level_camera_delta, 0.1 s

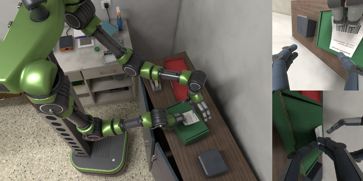R 219 1213 522, 76 53 37, 48 -85 23, 0, tips 0 -7 144, 12 6 146, -12 6 146. L 314 1167 531, 32 75 -57, -35 66 67, 108, tips 0 63 145, 12 -62 147, -12 -61 147. Base. Camera 2307, -2 86 51, 100 3 0

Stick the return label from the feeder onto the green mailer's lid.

R497510498499500503500t500505498i500493497m500495498 L504523493498498501501t500500500i500500499m500500500 B500500500
